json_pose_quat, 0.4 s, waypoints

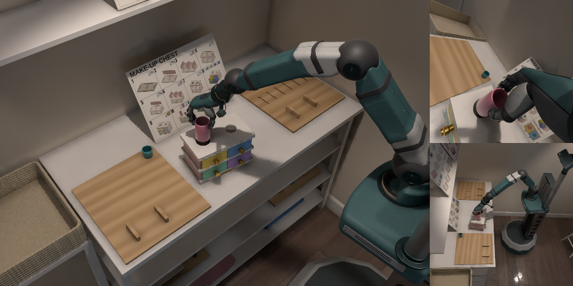R 672 205 1009, 0 0 -100, 95 30 0, 43, tips 15 16 124, 24 74 125, 6 74 125. Base. Camera -69 894 1980, 48 -49 -73, -71 -70 0
{"arm": {"position": [0.672, 0.205, 1.009], "rotation": [0.000, 0.592, 0.806, -0.002], "gripper": 0.043, "thumb": [0.015, 0.016, 0.124], "index": [0.024, 0.074, 0.125], "middle": [0.006, 0.074, 0.125]}, "base": [0.000, 0.000, 0.000]}

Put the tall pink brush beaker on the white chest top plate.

{"arm": {"position": [0.671, 0.205, 1.006], "rotation": [0.000, 0.592, 0.806, -0.001], "gripper": 0.028, "thumb": [0.016, 0.032, 0.122], "index": [0.023, 0.065, 0.123], "middle": [0.006, 0.066, 0.123]}}
